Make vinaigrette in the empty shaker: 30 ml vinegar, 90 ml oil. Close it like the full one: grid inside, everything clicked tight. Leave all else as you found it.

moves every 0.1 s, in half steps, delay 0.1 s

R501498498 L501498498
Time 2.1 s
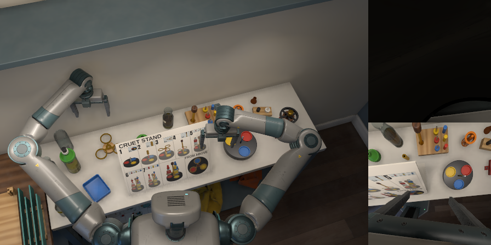C561 R554873426500600500600500506128e635820405 L413863456500600500600500507128e370808383

R497490501504498500500 L505498485
R490476506509496500500 L511498465
R478450518517490502500 L510498447
R462422532528484503500 L502500436
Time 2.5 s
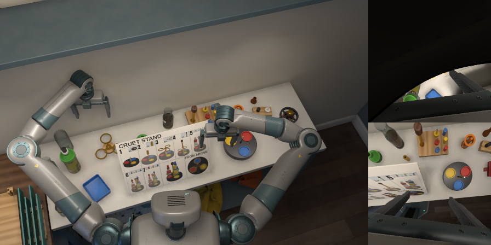C561 R553872427500600502600500508128e635819405 L414863454500600500600500506128e370808383

R445402549538478505500 L487504431502502501500
R429392563545474509500e460446514 L468508429503506499500
R415400578550470511500e456456516 L448514421507512499500
R404412591556466514500e459474520 L430518412510518498500
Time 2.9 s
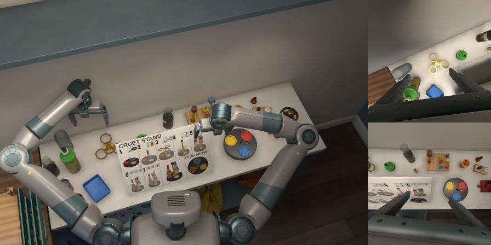C561 R544857435495597522598500520128e630812407 L412864443500600501600500505128e364809375

R395434600558466518500e461498525 L417518401514526498500
R387452607559466520500e465518530 L412514399519532498500
R383474610556466523500e471538532 L410512398523540498500
R382490609555466525500 L409512399526546497500
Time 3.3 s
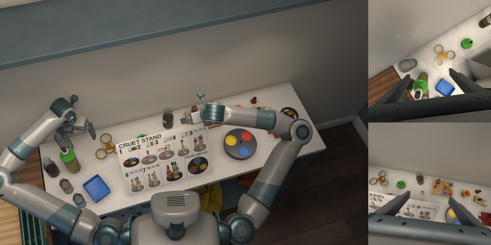C561 R527847451480586548593500538128e623809411 L398866428502599510600499490128e351817357

R384504604550468525500 L406520405527548495500
R389514595546470525500 L403532416523542494500
R406518578538476523500 L398546427519536494500
R428518560529482519500 L396556435513528495500
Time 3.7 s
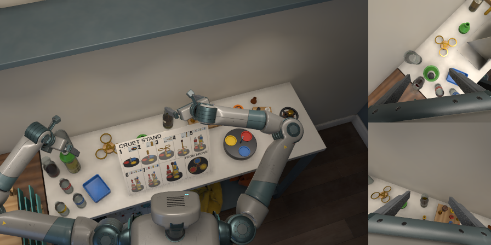C561 R509847467461567563585500553128e618818416 L383870414509597523594499466128e342831329

R455514538518488513500 L400560444511520496500
L408560452507512499472
L423560462e507540436
L440558473e505530453
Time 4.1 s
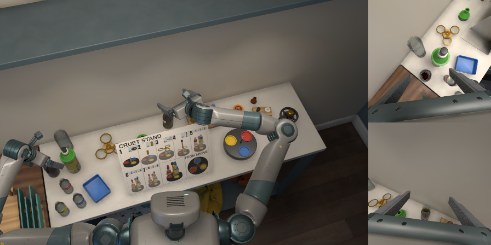C561 R501849474452558566581500559128e616827419 L365881405514595527590500455101e341843307

L461546483e504524473
L479528492e502512487
hold
R503498499
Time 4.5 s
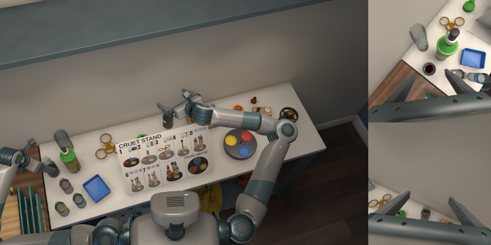C561 R501850474452558566581500559128e616827419 L360888403514595528589500455100e342847303

hold
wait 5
R504498496 L504494497
R504496496
L504494497
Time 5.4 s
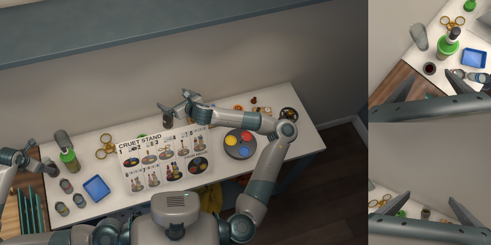C561 R501850474452558566581500559128e616827419 L360887403514595528589500455100e342846303

hold
R504498497
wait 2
L507520504
L510546512
